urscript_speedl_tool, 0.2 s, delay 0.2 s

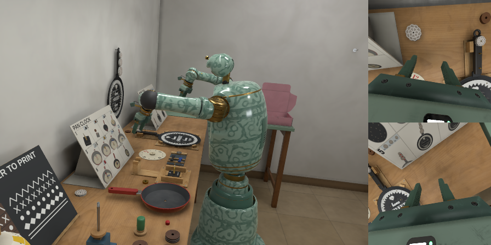R 9 416 2024, -31 94 15, 45 0 89, 44. L -233 525 1587, -33 93 16, 44 0 90, 62. Base. Camera 631, 2 28 96, 100 -8 0

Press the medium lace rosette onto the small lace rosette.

speedl(in_tool([0.000, 0.000, 0.000, 0.00, 0.00, 0.00]), a=5) # right
rq_move(152) # right
speedl(in_tool([-0.083, -0.213, -0.049, -0.02, 0.07, -0.01]), a=5) # left
rq_move(110) # left
set_base([0.000, 0.000, 0.00])
